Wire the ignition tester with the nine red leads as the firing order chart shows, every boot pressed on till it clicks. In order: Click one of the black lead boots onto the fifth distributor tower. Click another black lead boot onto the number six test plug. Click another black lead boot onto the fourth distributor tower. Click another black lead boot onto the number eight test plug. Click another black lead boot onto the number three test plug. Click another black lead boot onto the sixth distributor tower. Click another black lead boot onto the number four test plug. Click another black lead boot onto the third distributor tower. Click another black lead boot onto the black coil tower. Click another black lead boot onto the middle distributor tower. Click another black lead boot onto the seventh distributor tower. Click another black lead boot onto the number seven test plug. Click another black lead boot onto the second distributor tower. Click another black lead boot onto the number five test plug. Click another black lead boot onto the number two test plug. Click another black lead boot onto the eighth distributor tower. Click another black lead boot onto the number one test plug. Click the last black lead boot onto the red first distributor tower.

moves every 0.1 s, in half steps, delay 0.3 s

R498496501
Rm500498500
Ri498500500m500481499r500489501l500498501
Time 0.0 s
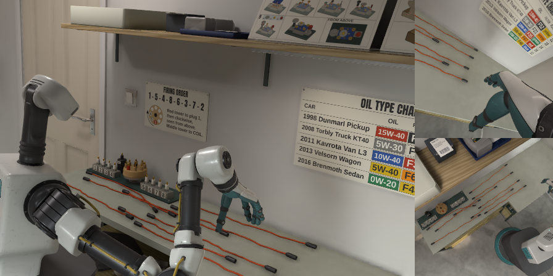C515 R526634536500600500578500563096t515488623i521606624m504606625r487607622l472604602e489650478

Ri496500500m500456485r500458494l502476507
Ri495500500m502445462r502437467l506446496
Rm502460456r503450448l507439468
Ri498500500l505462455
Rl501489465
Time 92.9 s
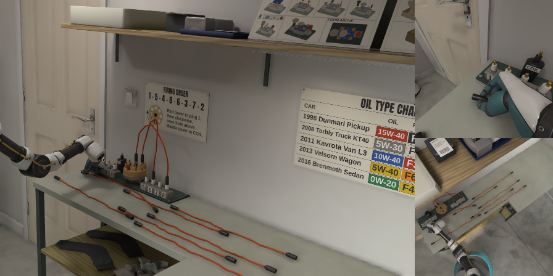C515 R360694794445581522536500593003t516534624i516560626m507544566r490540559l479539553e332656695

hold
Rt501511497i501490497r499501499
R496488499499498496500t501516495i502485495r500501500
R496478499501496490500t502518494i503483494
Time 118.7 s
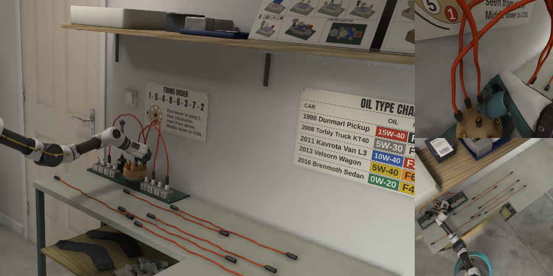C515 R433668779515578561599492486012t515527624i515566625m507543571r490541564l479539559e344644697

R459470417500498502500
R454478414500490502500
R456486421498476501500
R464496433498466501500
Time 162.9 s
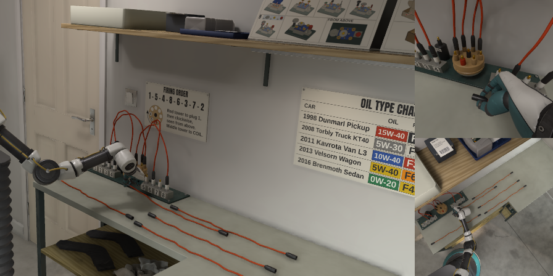C515 R420688744464587533568500573003t516534625i516558626m506545564r490542557l478541552e350656676

R485462488476500473500t504534484i507467482
R485464486474498473500t505537482i508464480
R483464485474498473500l500501499
R480466480476500473500
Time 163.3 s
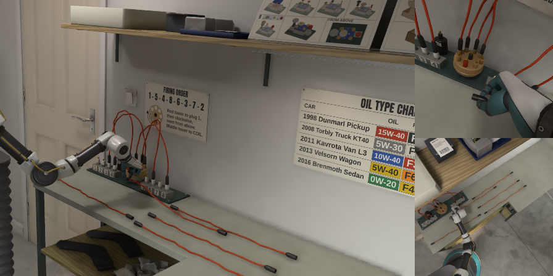C515 R419680742481597518568500573003t516534625i516558626m506545563r490543556l478541551e347658678

R477468476478500474500
R478468474477500476500
R481472477482500481500
R484480483488500489500
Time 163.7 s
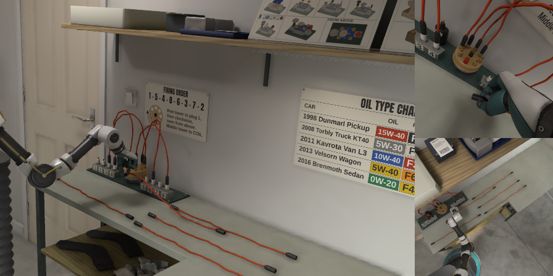C515 R417673739499600501567500574002t516534625i516558626m506545563r490543556l478542551e343662681

R490488489493498494500t503530487i506470485
Rt502522492i504478491m500500499r500501499
R498496500498500500500t501518494i503481493
R498496501
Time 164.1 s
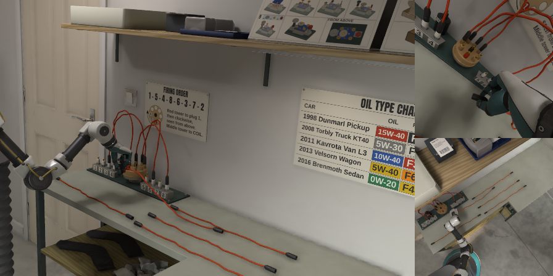C515 R414669733513599489568499574002t516534625i516558626m506545563r490543556l478542551e339665682

hold
hold
hold
hold
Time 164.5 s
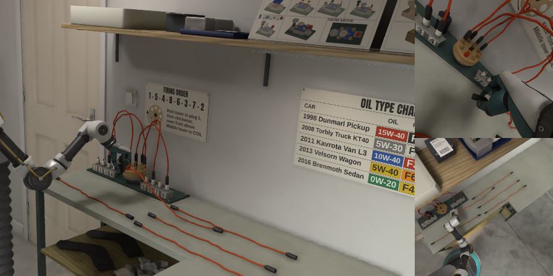C515 R414668733514598488567500574003t516534625i516558626m506545562r490544555l478542550e339665683

R498498500
hold
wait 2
B500500501
B498499507
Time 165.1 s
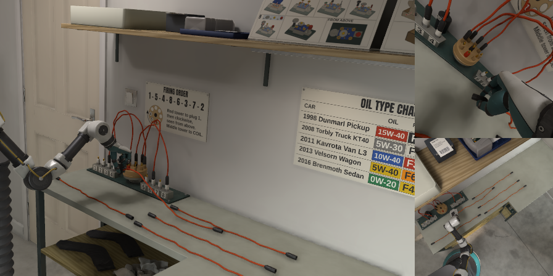C515 R414668733514598488567500574003t516534625i516558626m506545562r490544555l478542550e339665683

B494497518
R496496499 B489495531
B484494544
B480492555
B478490563
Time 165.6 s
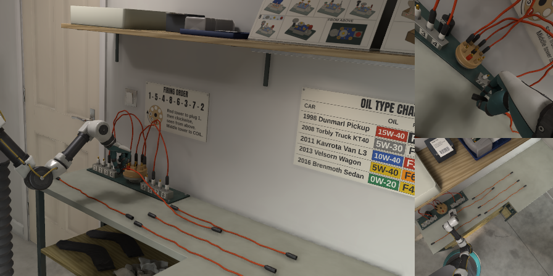C515 R413669737514598488565500576003t516534625i516558626m506545562r490544555l478542550e339665683

B476489571
B475489575
B474488578
B474488576
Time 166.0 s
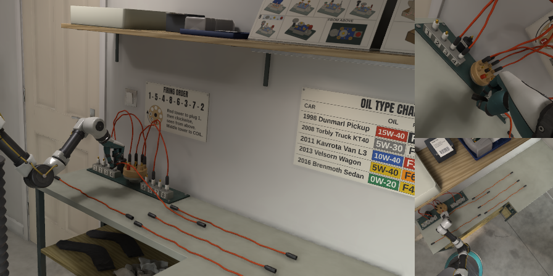C515 R401668754516598491551500586003t516534625i516558626m506545562r490544555l478542550e338665689

B475488573
B477489568
B479491561
B482493551
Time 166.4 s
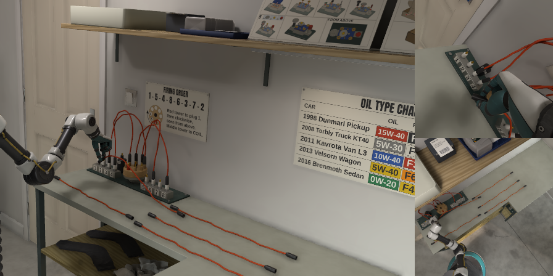C515 R381668775517598494530500595003t516534625i516558626m506545562r490544555l478542550e335665697

B486494540
B491496527
B495498514
hold
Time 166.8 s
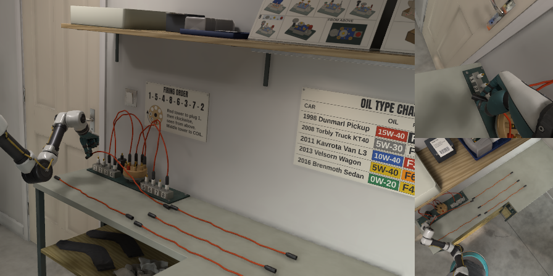C515 R364668788518598498513500599003t516534625i516558626m506545562r490544555l478542550e331665703

hold
R498496500 B500500500
R503494505500500494500
R512492509499500487500
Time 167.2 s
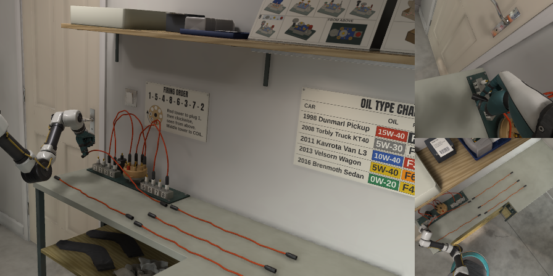C515 R360668790518598498509500600003t516534625i516558626m506545562r490544555l478542550e330665705

R520490520498500477500
R524488527498500467500
R524488529498500460500t502520493i504479491m500500501r500499501
R522490526496500458500t503524491i505476489
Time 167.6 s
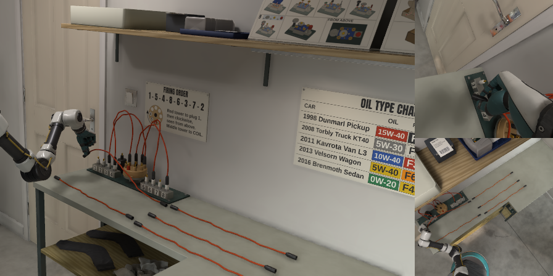C515 R362668791523597498509500600003t516534625i516558626m506545562r490544555l478542550e329665706

R521490524497500456500t503527489i505472487
R521490522497498456500t503531487i506470485
R521490522497498456500t503534484i507467482
R523490524496500458500t503533485i506468483
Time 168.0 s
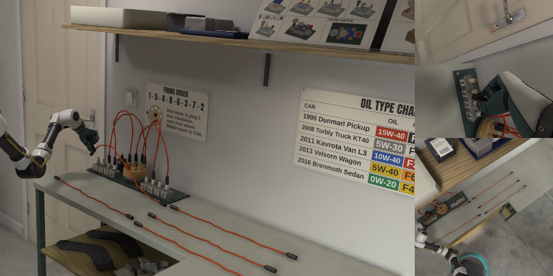C515 R368666797548588496509500600003t517533625i516558626m506545563r490543556l478542550e321664713

R526492527496500458500t503534484i507467482
R533492531496500458500t502527489i505473487m500500499r499501499
R554490541496500466500t501519493i504481492
R572486547499500479500t501522492i504478490
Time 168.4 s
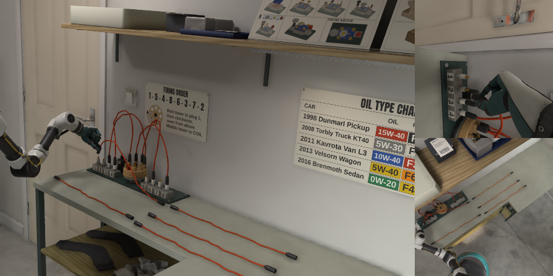C515 R374664802571570494509500600002t517534625i516558626m506545563r490543556l478542550e314664716

R584488542t501526490i503474488
R581496529t502529488i502471485m500500501
R563502512t503532485i505468483
R543502501t503536483i507465481
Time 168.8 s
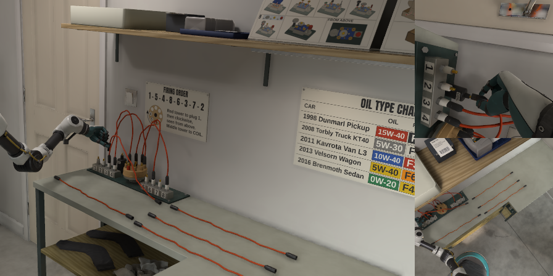C515 R386662811583555492509500600003t517534625i518558626m506545562r489543555l478542550e316660721

R524502496t503534484i507467482
R514500495t501526490i505474488m500500499
Rt500518494i503481493
hold
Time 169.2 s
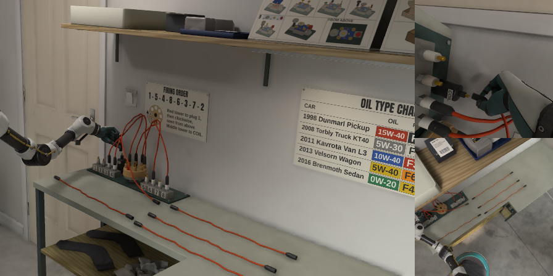C515 R398663813583555493509500600002t517534625i516558626m506545563r489543555l478542550e323654724

R498496500
Rm500500501
hold
hold
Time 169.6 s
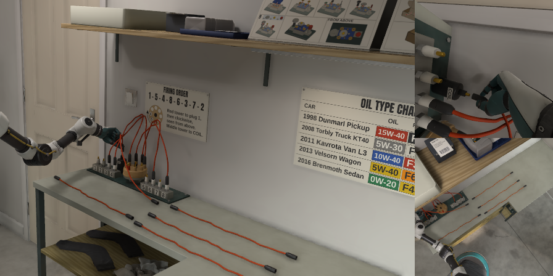C515 R399664813583555493509500600003t517533625i516558626m507545562r489543555l478542550e324653724

R497500497494500500500
R496504499489498501500
R496510499495498503500
R499514496504500501500
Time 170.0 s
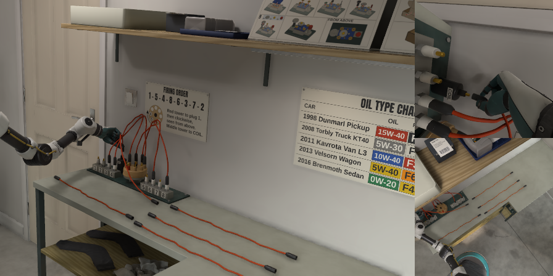C515 R400664813583555493509500600003t517533625i516558626m507545562r489543555l478542550e324653724

R498514491510500501500
R498508493511500499500
R498508493508500500500t501522492i504477490
Rt502526490i505474488
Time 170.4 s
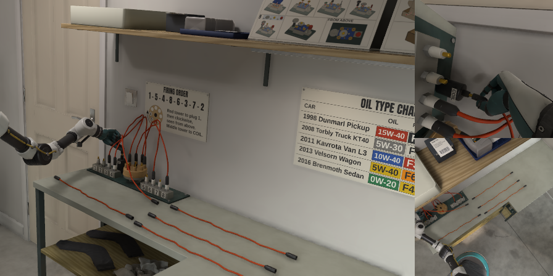C515 R399667813583555492508502600003t517533625i516558626m507545563r489543555l478542550e324653724

Rt503529488i506470485
Rt503532486i505467482
Rt504535483i507465480
Rt504537482i508464479
